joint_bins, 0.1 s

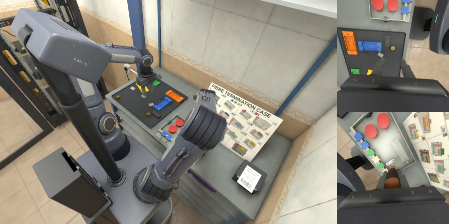R joints -24 21 -7 106 -20 62 -35, 413 -137 187, 0 -1 -100, 90 -44 1, 29. L joints 21 9 34 107 -26 73 -67, 382 221 233, -1 0 -100, -100 0 1, 46. Torso joints 575. Base. Camera -74 -364 902, 48 44 -76, 69 -72 2

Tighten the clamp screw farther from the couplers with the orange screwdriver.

123 129 122 127 130 128 162 0 128 128 128 128 128 128 128 107 128 128 128 128
